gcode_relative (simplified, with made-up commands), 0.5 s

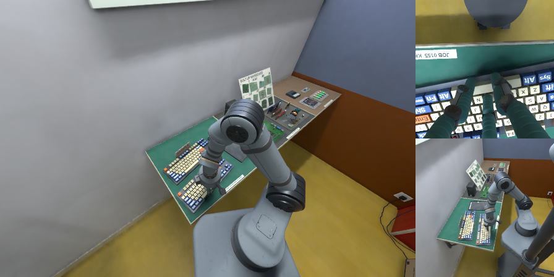R 320 108 43, 2 -1 -100, -95 31 -2, 30. Base. Camera 18 158 791, 66 -9 -74, -13 -99 0

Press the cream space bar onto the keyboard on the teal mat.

G91 G1 X0.6 Y-0.1 Z1.9 A0.2 B1.0 C-0.1 S29.8
